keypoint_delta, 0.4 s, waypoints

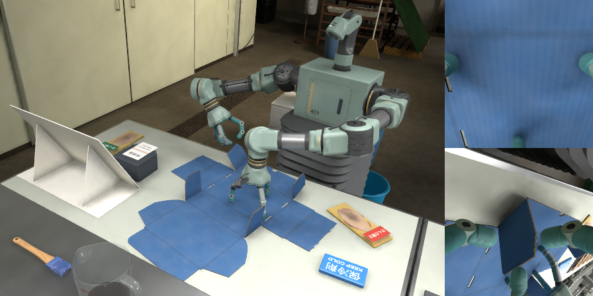R 69 708 1298, 53 79 -31, 57 -61 -56, 47, tips 0 -32 133, 27 16 133, -27 16 132. L 135 787 1031, 0 100 0, -98 0 21, 131, tips 0 74 147, 63 -37 147, -63 -37 146. Base. Camera 803, 2 49 87, 100 -4 0

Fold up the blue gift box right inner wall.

R425511475433520537456551522t500500500i500500500m500500500 L502517499513499499484502506t500497500i501505500m500506501 B500500500
